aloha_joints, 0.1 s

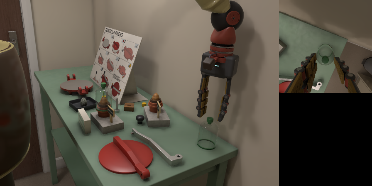R joints 50 50 25 59 0 46 -50, 501 -558 119, 0 0 -100, 0 -100 0, 46. Torso joints 414. Camera -172 -760 431, 76 54 -36, 59 -81 3
[0.872, 0.868, 0.438, 1.032, 0.001, 0.801, -0.874, 0.35, 0.414]

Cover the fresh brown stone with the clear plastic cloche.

[0.872, 0.886, 0.440, 1.023, 0.001, 0.792, -0.874, 0.11, 0.414]
